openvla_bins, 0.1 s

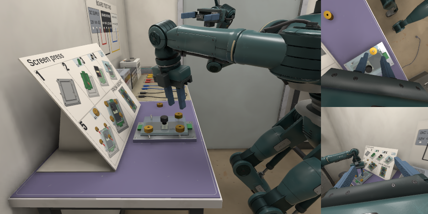R 134 -353 763, -78 33 -54, -63 -38 68, 110. L 50 -13 607, 21 83 52, 70 25 -67, 36. Base. Camera 304, -4 -93 -37

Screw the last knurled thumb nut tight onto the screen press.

128 128 128 128 128 128 255 127 121 140 135 100 110 83 128 128 128
